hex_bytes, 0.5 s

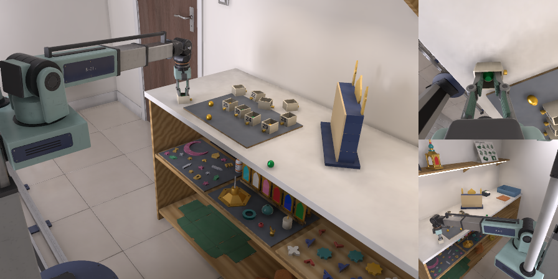R -118 763 1784, 0 100 0, 98 0 19, 22. Base. Camera 801, 0 49 87, 100 -1 0

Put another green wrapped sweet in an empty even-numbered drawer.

8008008008008008009D6800800800
